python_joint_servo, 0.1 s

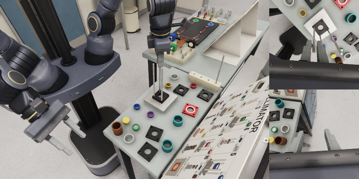R joints -16 14 -23 117 22 13 129, 510 -216 177, 60 22 -77, 35 -94 0, 48. L joints 11 24 28 94 -32 73 -101, 461 193 197, -1 0 -100, 79 -62 0, 12. Torso joints 583. Base. Camera 834 -220 630, -56 41 -72, 67 74 -9
right.servo_j([-0.284, 0.240, -0.402, 2.045, 0.375, 0.235, 2.255])
right.gripper.move(0.048)
left.servo_j([0.188, 0.423, 0.484, 1.649, -0.554, 1.270, -1.757])
left.gripper.move(0.012)
torso.move(0.583)
base.move(0.000, 0.000, 0.000)

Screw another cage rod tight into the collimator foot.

left.servo_j([0.115, 0.411, 0.389, 1.648, -0.522, 1.255, -1.286])
